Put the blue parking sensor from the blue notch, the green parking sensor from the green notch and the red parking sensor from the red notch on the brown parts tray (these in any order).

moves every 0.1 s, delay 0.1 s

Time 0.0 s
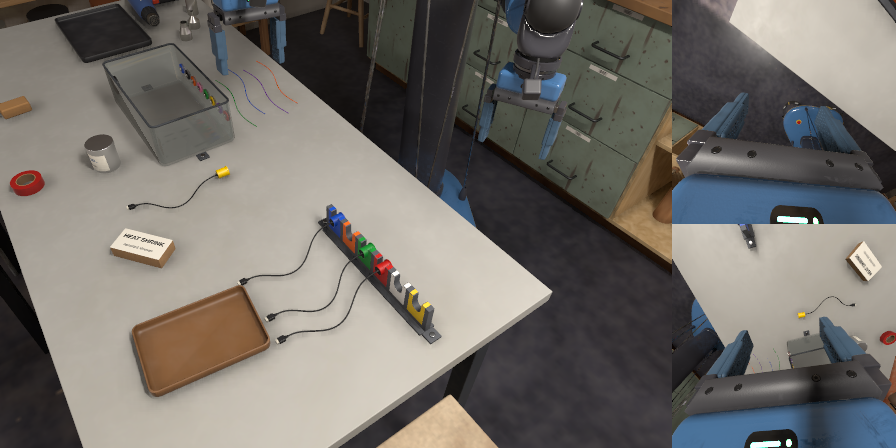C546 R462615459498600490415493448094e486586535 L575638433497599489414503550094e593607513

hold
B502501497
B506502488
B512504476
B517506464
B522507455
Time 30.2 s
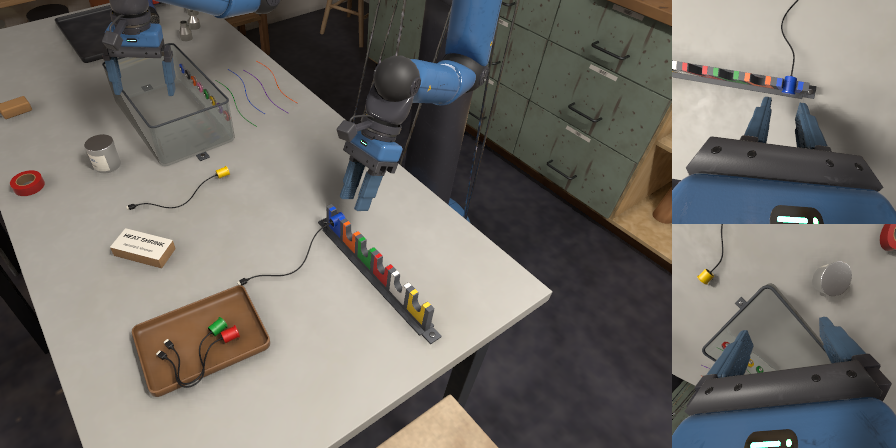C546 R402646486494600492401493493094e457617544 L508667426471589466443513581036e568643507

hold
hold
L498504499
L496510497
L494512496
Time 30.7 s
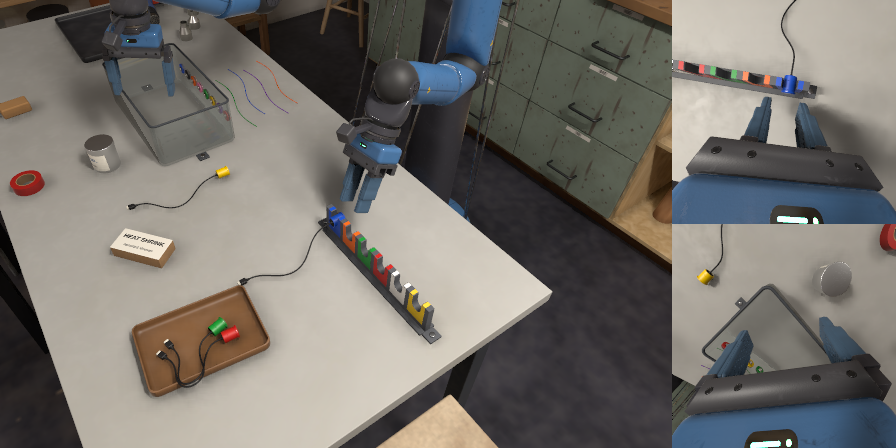C546 R402646486494600492401493493094e457617544 L507668426471589466443513581036e568643507

L494512496
L495509497
L497506498
L498503499
hold
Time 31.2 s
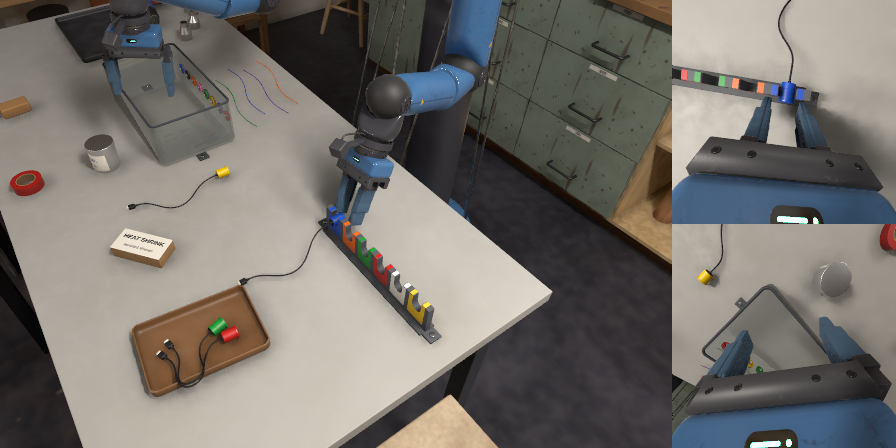C546 R401646486494600493401493493094e457617544 L504674424472590466443513581036e567643506

hold
L501500500500500500476
hold
hold
hold
hold
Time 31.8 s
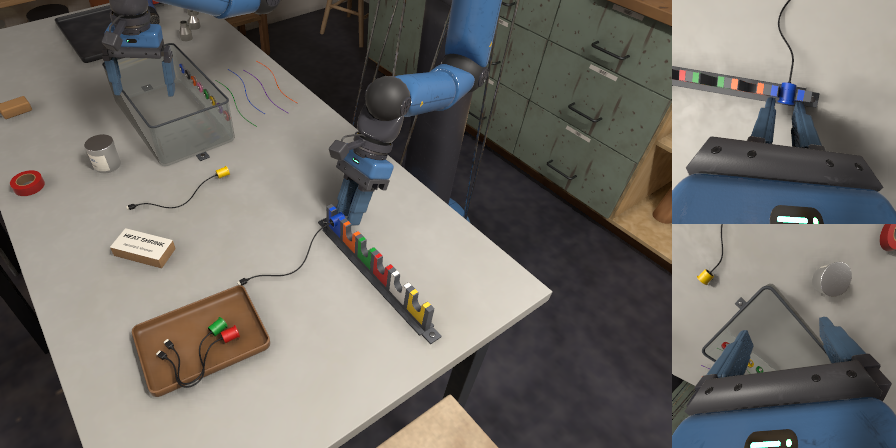C546 R401646486494600493401493493094e457617544 L504675424471589466443513581021e567643506

hold
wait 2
L500491500
L500481500
L498471499
L494463496500500501500
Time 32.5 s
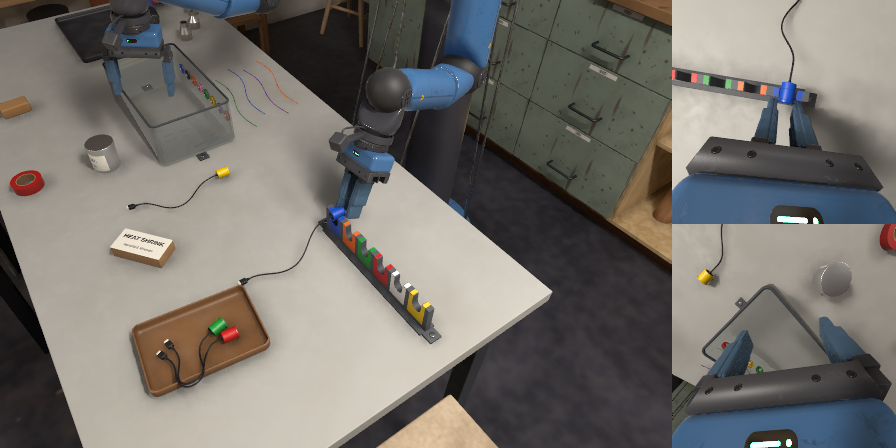C546 R402646486494600493401493493094e457617544 L504667424471589466443513581021e566644504

L484460488499500502500
L475460480498500503500
L470460477498500503500
L469460476498500503500
L469460476497500503500
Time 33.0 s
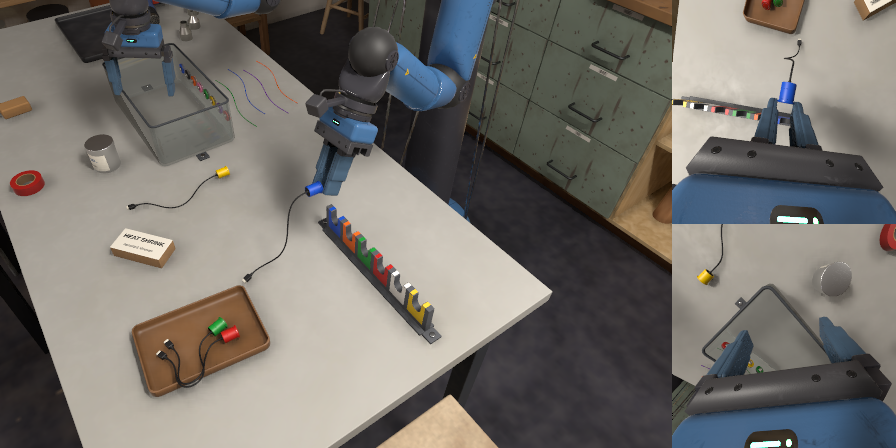C546 R401646486494600493401493493094e457617544 L491645414467587463443513581021e551641486

L470460476497500504500
L468464473498500504500
L466470470498501504500
L464479466
L463488463500501502500
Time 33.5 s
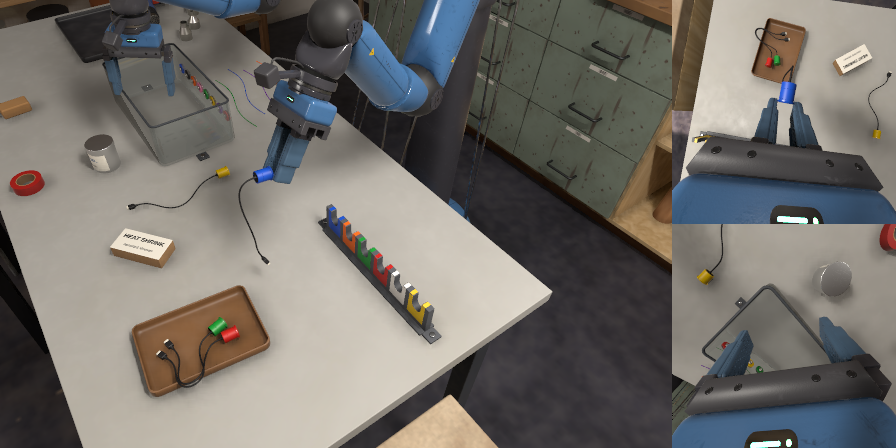C546 R402646486494600492401493493094e457617544 L475628400462583460442513581021e537634470

L464495461500502503500
L466500462500502503500
L469501466500501502500
L473501470500501502500
L478502476
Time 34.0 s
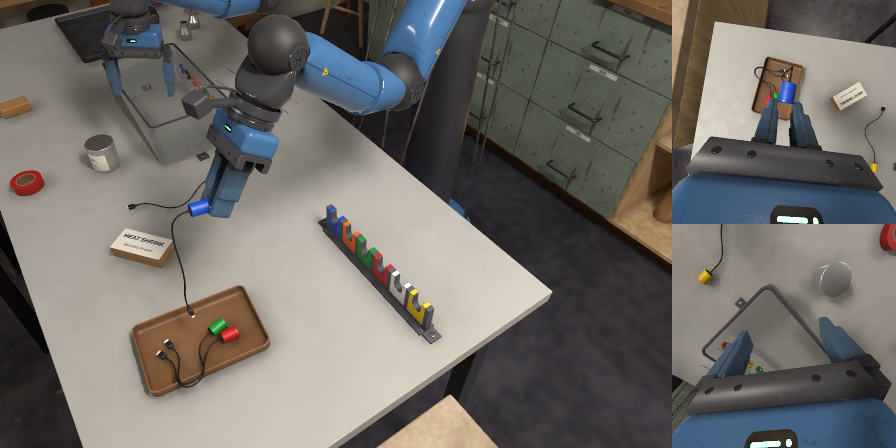C546 R401646486494600493401493493094e457617544 L456626380458583462444510582021e525621455

L483502481500501501500
L488501486500501501500
L493501491
L497501496
L499500499
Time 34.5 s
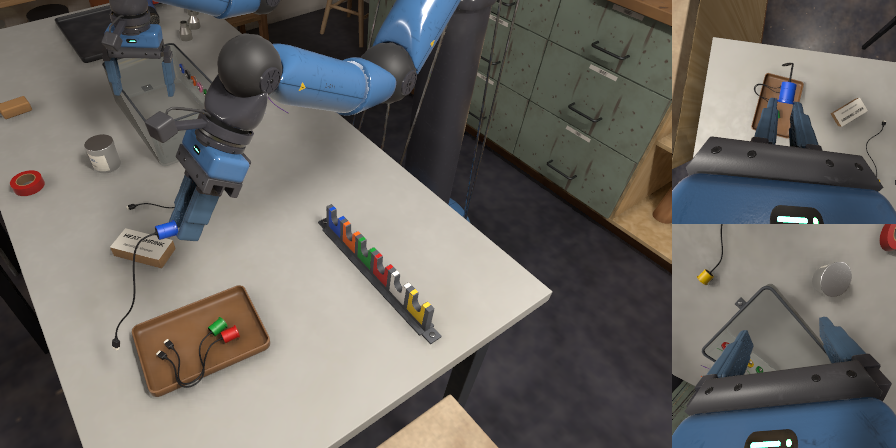C546 R401646486494600493401493493094e457617544 L448627371457582463445509583021e520612449

hold
hold
hold
hold
hold
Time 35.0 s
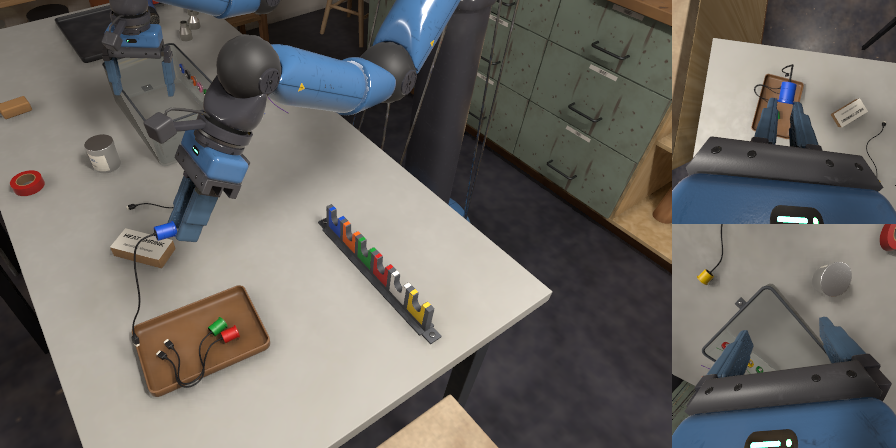C546 R401646486494600493401493493094e457617544 L448627371457582463445509583021e520612449

hold
hold
hold
hold
hold
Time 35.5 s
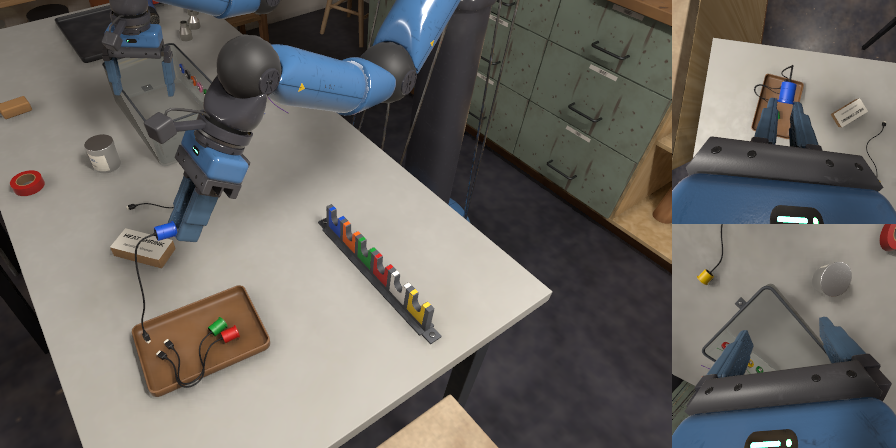C546 R401646486494600493401493493094e457617544 L448627371457582463445509583021e520612449

hold
hold
hold
hold
hold
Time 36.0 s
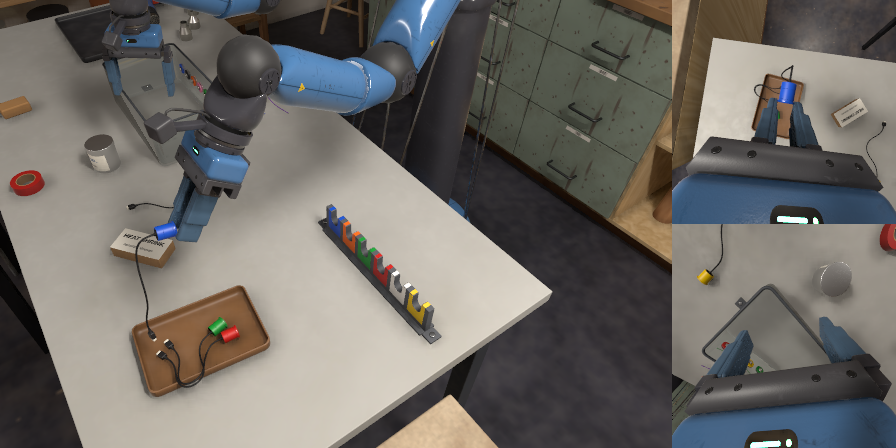C546 R401646486494600493401493493094e457617544 L448627371457582463445509583021e520612449

hold
hold
hold
hold
hold
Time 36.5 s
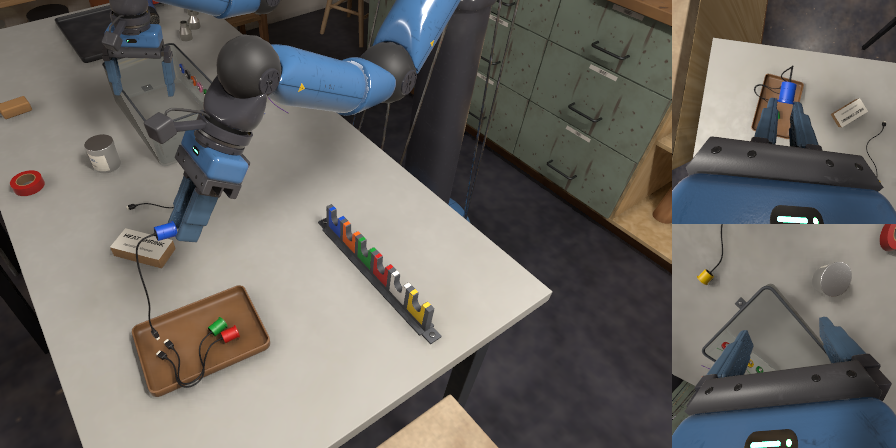C546 R401646486494600493401493493094e457617544 L448627371457582463445509583021e520612449

hold
hold
hold
hold
hold
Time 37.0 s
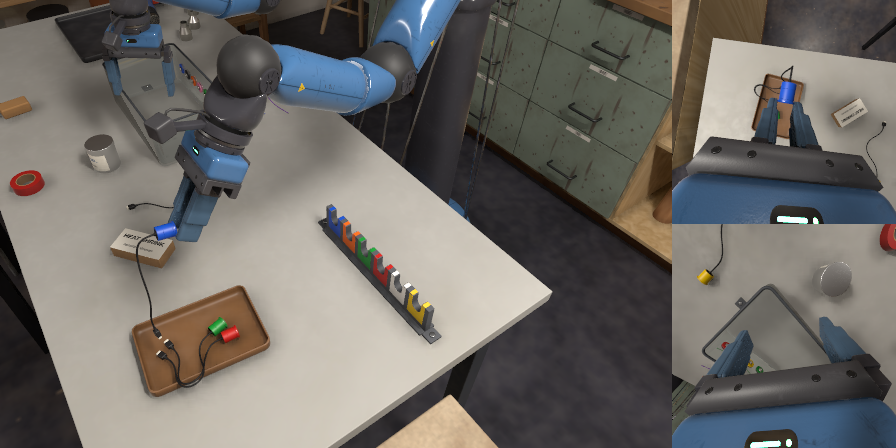C546 R401646486494600493401493493094e457617544 L448627371457582463445509583021e520612449

hold
hold
hold
hold
hold
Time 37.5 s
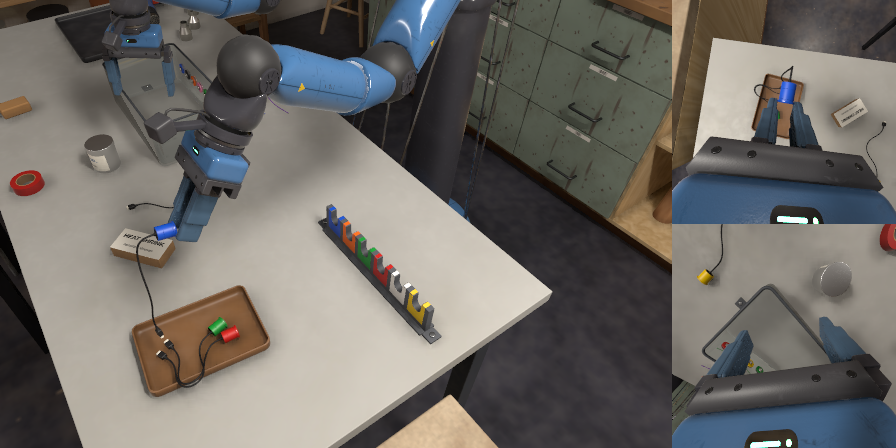C546 R401646486494600493401493493094e457617544 L448627371457582463445509583021e520612449

hold
hold
hold
L502508501501501499500
L504518503502501499500
L509528507503501498500
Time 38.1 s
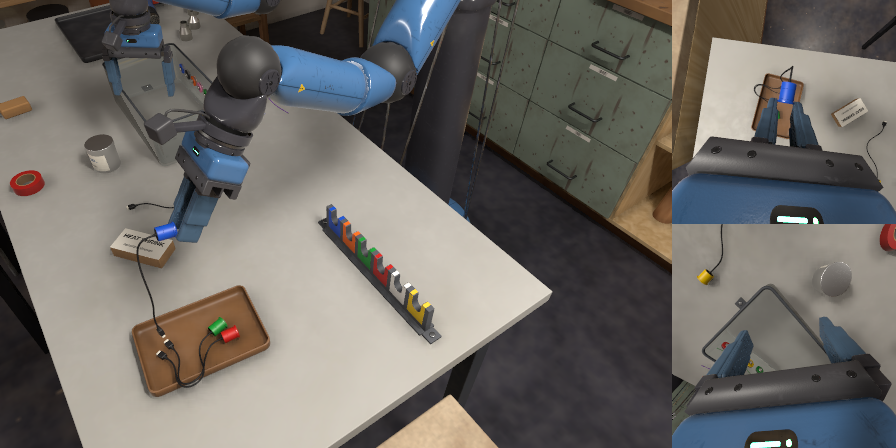C546 R401646486494600492401493493094e457617544 L449630371457583464446508584021e521613449

L515534510503501497500
L519539513504502497500
L519541514505502497500
L512545511505502496500
L504550506505502496500
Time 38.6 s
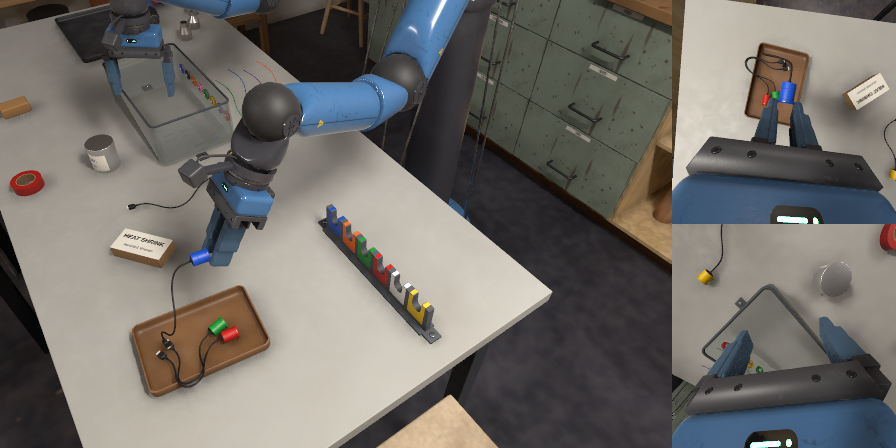C546 R401646486494600493401493493094e457617544 L456648377460587471448505585021e527621454

L499551502505502496500
L498548501505502496500
L499538501503502497500
L500529502502501499500
L501519502
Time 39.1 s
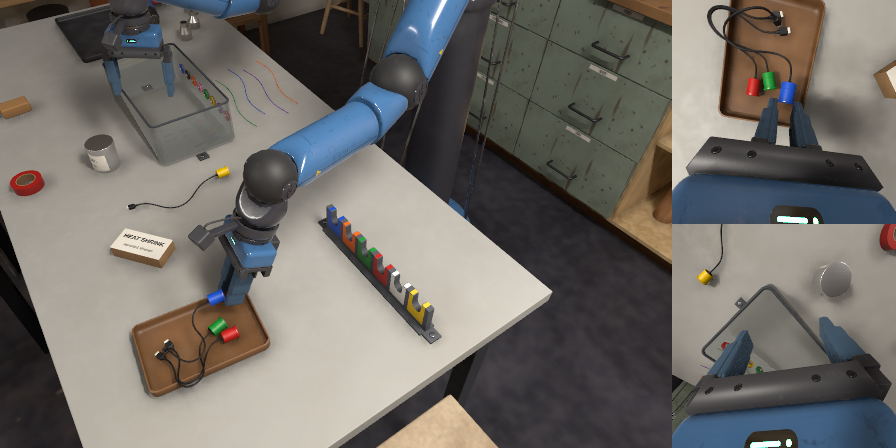C546 R401646486494600493401493493094e457617544 L456674379466592480452501588021e526620453

L501511500500500500500
L500505500
L500501500
hold
hold
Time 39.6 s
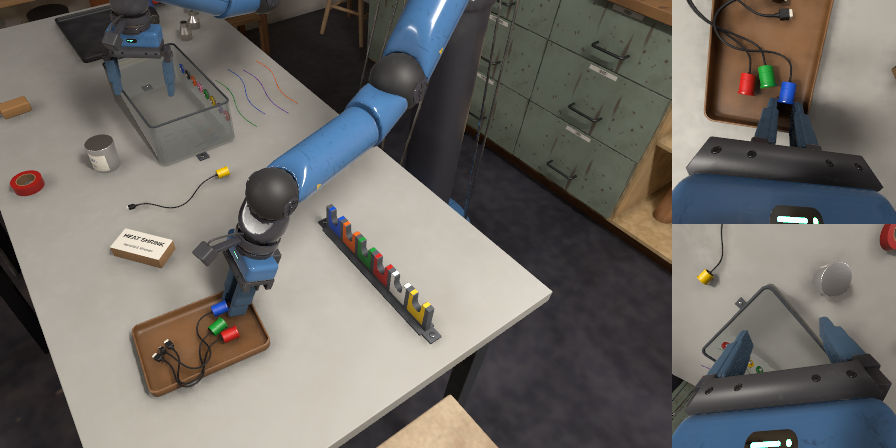C546 R402646486494600493401493493094e457617544 L457681379466592481452500588021e526619453

hold
hold
hold
hold
hold
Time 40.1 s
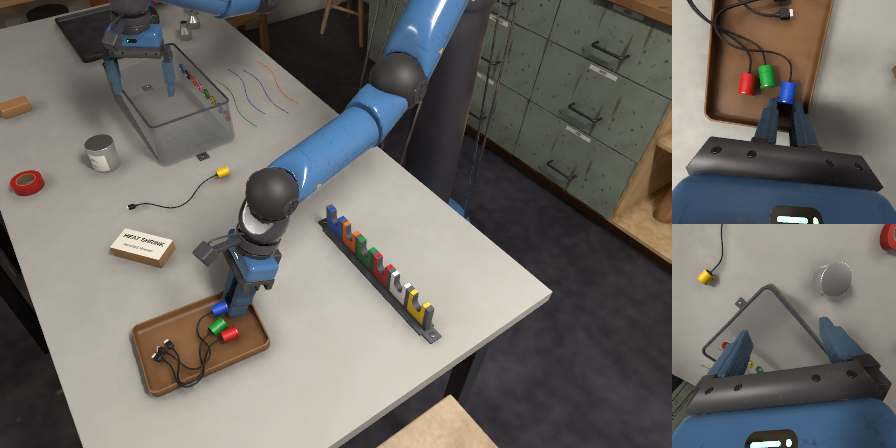C546 R401646486494600493401493493094e457617544 L457681379466592481452500588021e526619453

hold
hold
hold
L500499500500500500510
L500499500500500500508
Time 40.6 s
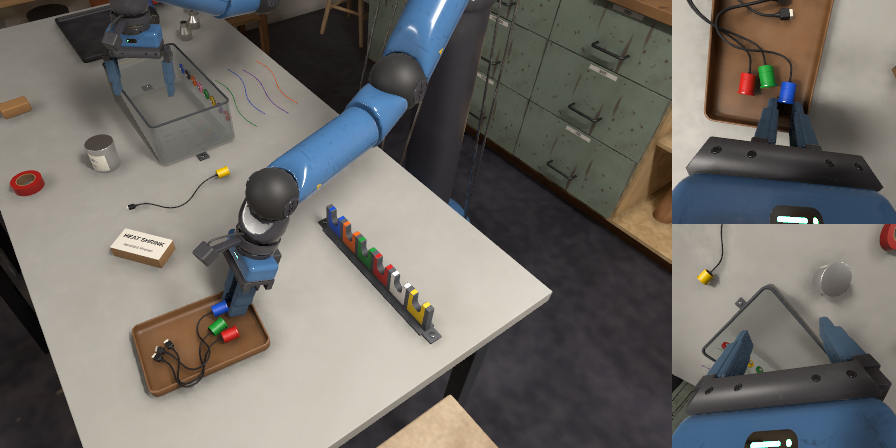C546 R401646486494600493401493493094e457617544 L457681379466592481452500588021e526619453

hold
hold
hold
hold
L500496501
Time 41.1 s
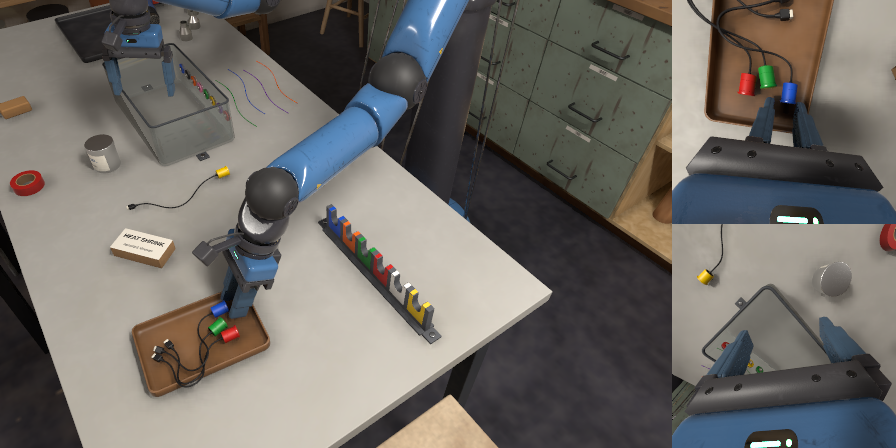C546 R401646486494600493401493493094e457617544 L457680379466592481452500588029e526619453

L501489501
L502478501499500502500
L504467502499500503500
L508460505499500503500
L514457507498500503500
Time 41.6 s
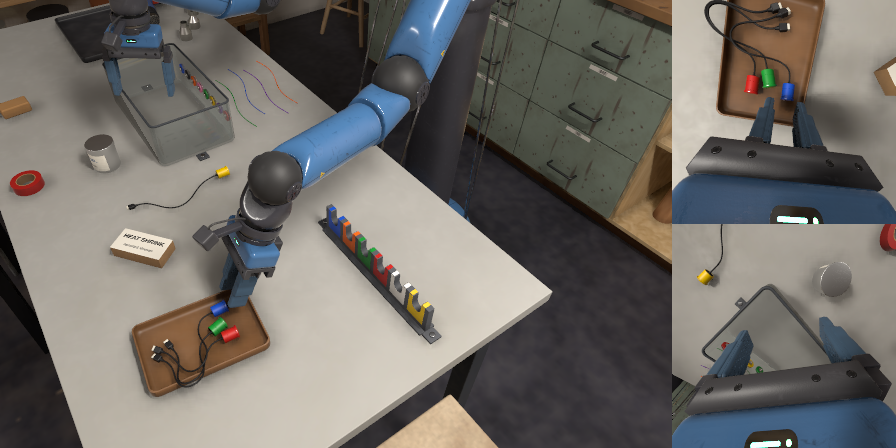C546 R401646486494600493401493493094e457617544 L457671379464591480452500588029e527621454

L519458510498500503500
L521461511499500503500
L519469510499500503500
L514479507
L508487504
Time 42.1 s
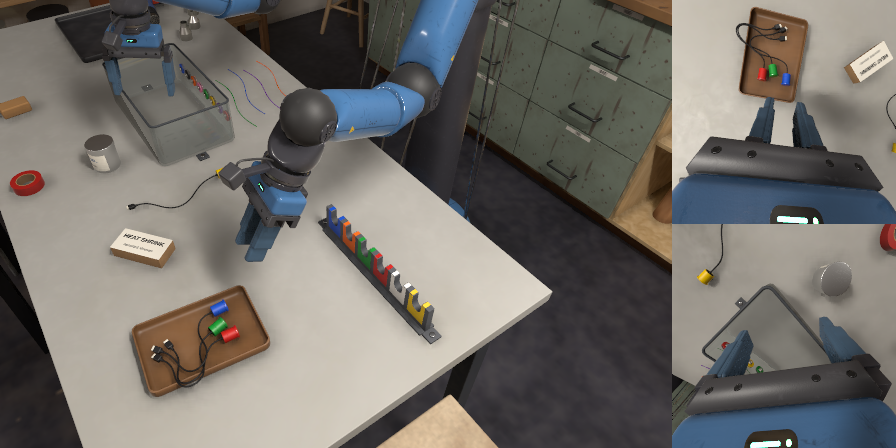C546 R402646486494600493401493493094e457617544 L467650385458588477452500588029e534627459

L503494502500500500500
L501499501
hold
hold
hold
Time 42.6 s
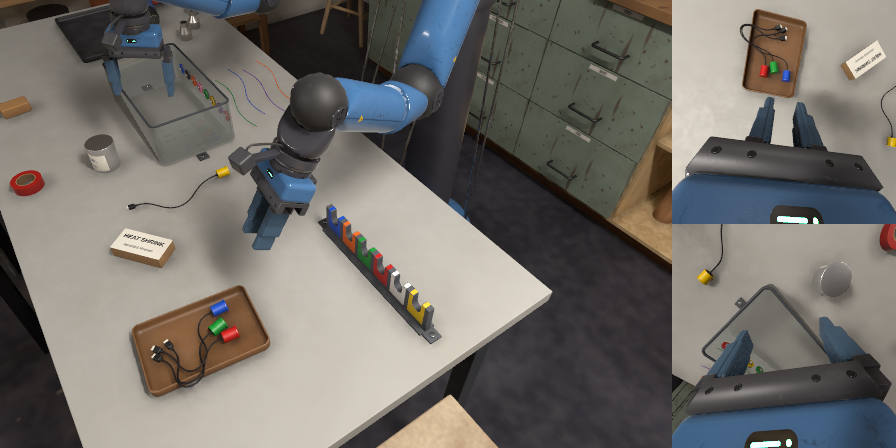C546 R401646486494600493401493493094e457617544 L469646386458588477452500588029e535628459

hold
hold
hold
hold
hold
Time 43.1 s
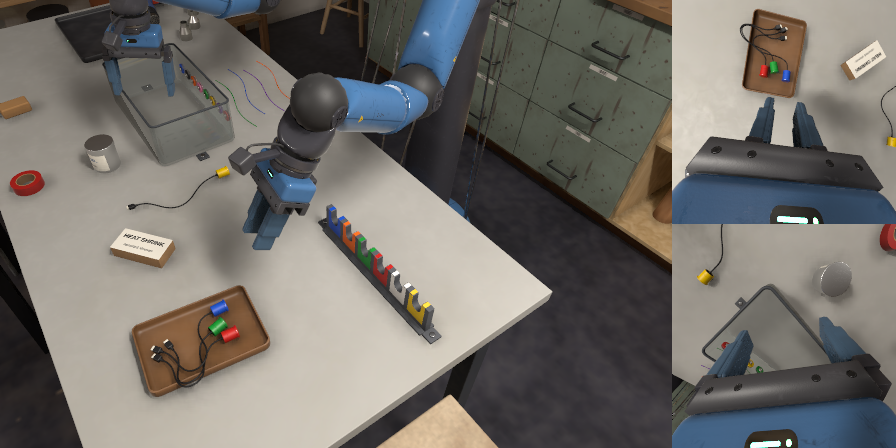C546 R401646486494600493401493493094e457617544 L469646386458588477452500588029e535628459

hold
hold
hold
hold
hold
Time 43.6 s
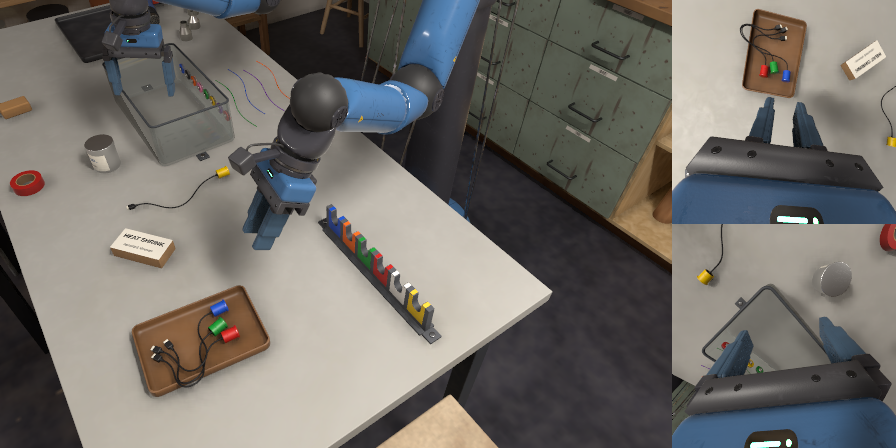C546 R401646486494600493401493493094e457617544 L469646386458588477452500588029e535628459

hold
hold
hold
hold
hold
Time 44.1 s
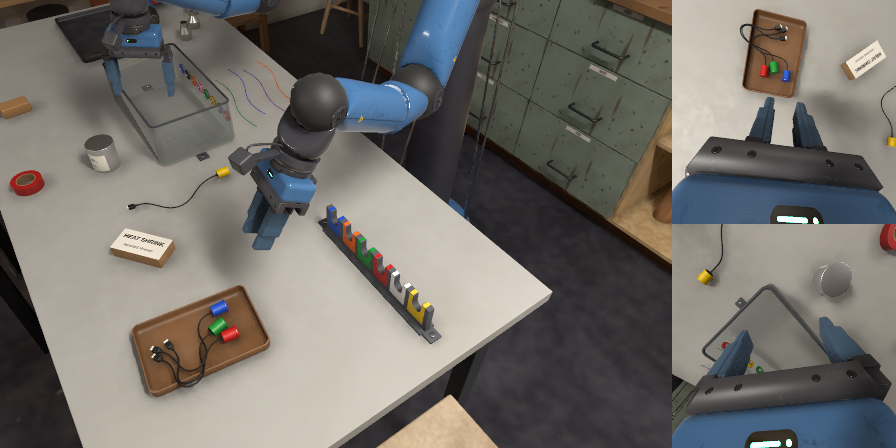C546 R401646486494600493401493493094e457617544 L469646386458588477452500588029e535628459

hold
hold
hold
hold
hold
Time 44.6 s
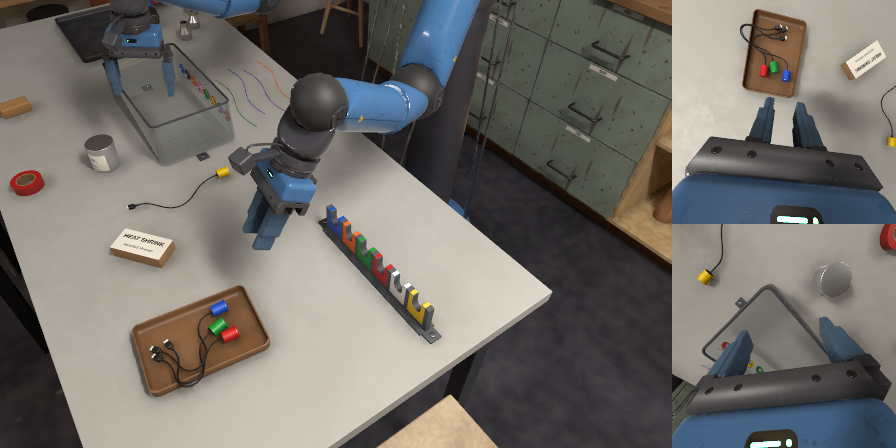C546 R401646486494600493401493493094e457617544 L469646386458588477452500588029e535628459

hold
hold
hold
hold
hold
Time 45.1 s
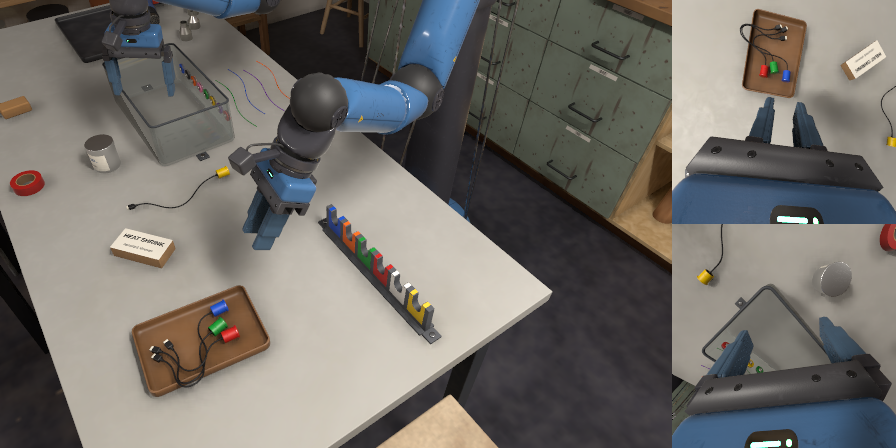C546 R401646486494600493401493493094e457617544 L469646386458588477452500588029e535628459

hold
hold
hold
hold
hold
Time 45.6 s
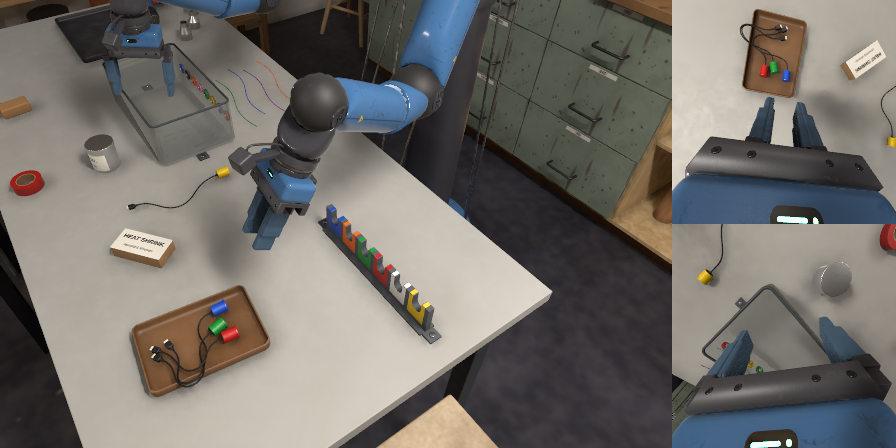C546 R401646486494600493401493493094e457617544 L469646386458588477452500588029e535628459

done
